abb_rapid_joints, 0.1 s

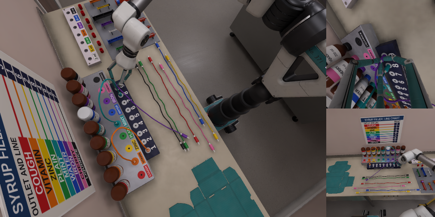R joints 88 72 -98 94 -102 48 78, 640 -376 75, 53 8 -85, -55 79 -27, 5, tips 0 -6 199, 13 7 199, -6 2 199. Torso joints 387. Base. Camera 624 -16 784, -18 -20 -96, -88 48 7
MoveAbsJ [87.9,71.7,-97.7,93.8,-101.9,48.2,78.3], vmax, fine, tool0;
g_MoveTo 5.3;
Set_thumb [0.0,-6.0,198.7];
Set_index [13.4,7.4,199.0];
Set_middle [-5.7,1.6,199.0];
Set_torso [386.6];
Set_base [0.0,0.0,0.0];

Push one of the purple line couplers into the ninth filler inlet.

MoveAbsJ [88.0,71.7,-97.7,94.0,-101.9,48.7,78.4], vmax, fine, tool0;
g_MoveTo 25.4;
Set_thumb [0.0,15.7,190.1];
Set_index [-14.0,-8.3,186.8];
Set_middle [21.4,-12.5,185.2];
Set_base [0.1,0.1,0.0];
